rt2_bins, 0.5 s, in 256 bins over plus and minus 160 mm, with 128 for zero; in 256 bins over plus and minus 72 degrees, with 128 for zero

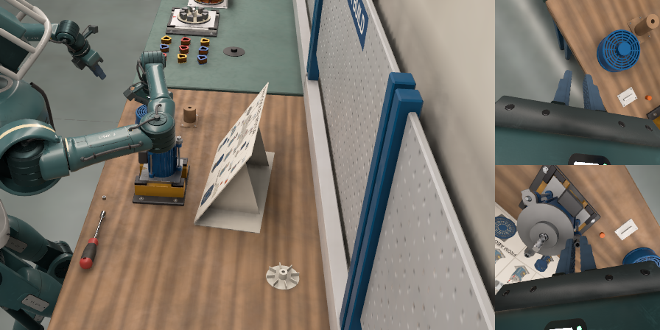R 464 15 190, 0 0 -100, -45 89 0, 10. L 428 403 185, 48 15 -87, 30 -95 0, 20. Base. Camera -164 -1517 1211, 44 69 -57, 86 -50 6

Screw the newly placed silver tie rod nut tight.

0 129 128 128 128 128 88 255 128 128 128 128 128 128 209 128 128 128
